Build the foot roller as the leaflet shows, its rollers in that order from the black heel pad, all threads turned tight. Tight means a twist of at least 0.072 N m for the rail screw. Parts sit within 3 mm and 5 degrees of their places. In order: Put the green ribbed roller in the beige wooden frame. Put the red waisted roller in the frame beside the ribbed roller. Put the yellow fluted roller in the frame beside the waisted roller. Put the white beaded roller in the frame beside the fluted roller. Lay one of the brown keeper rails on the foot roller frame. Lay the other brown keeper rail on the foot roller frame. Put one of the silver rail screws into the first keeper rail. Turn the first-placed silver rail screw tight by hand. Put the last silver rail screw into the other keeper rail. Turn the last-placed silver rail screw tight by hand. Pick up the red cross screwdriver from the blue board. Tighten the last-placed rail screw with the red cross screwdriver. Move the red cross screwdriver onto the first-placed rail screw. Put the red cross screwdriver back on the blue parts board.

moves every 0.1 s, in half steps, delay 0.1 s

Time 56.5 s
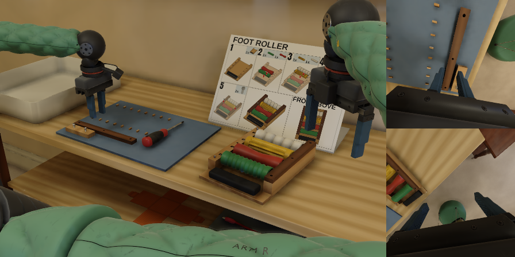C527 R566601423500600500546500411110e564574300 L429644548500600500446500416030e302577545

L514548488
L506540494
L499528498e509510504
L496514497
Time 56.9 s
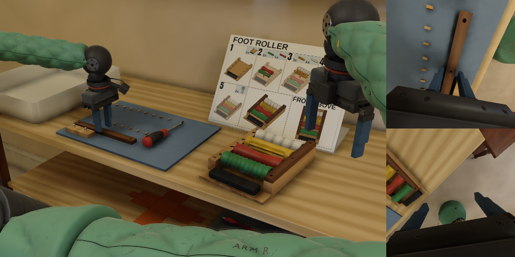C527 R566601423500600500546500411110e564574300 L432654546500600500446500416033e307581547

L497502499
hold
hold
hold
hold
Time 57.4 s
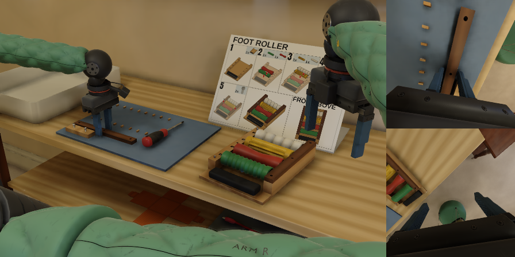C527 R566601423500600500546500411110e564574300 L432656546500600500446500416033e307581547

L497496499500500500467
hold
hold
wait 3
L497464499
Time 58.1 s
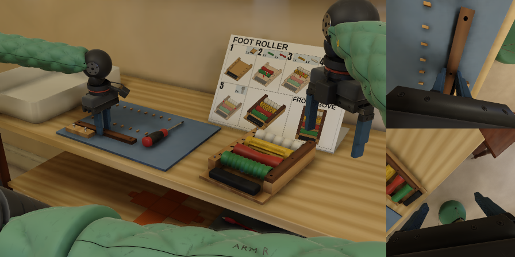C527 R566601423500600500546500411110e564574300 L432656546500600500446500416023e307581547

L502430499
L519414492500492500500e526468502
L543420486500480500500e548462506
L566446483500470500500e575466509
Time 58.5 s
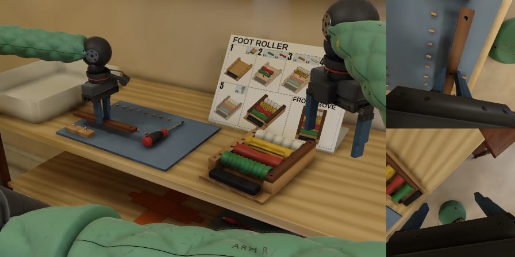C527 R566601423500600500546500411110e564574300 L433647546500600500447500415023e308577547

L578482481500466500500
L586498479500464500500
L587500476499462498500
L583500476501462497500e593494505
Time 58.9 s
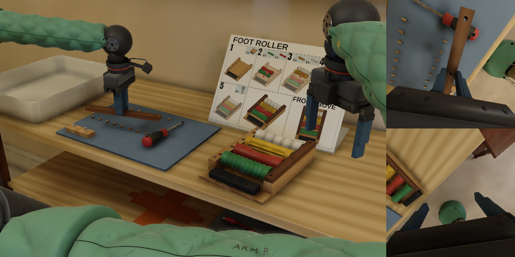C527 R567601423500600500546500411110e564574300 L451638541499600500471500404023e325572549

L584500475501462497500e596492501
L587500476502462499500e601496498
L585502477500464500500e604502494
L586502479500464500500e597502491
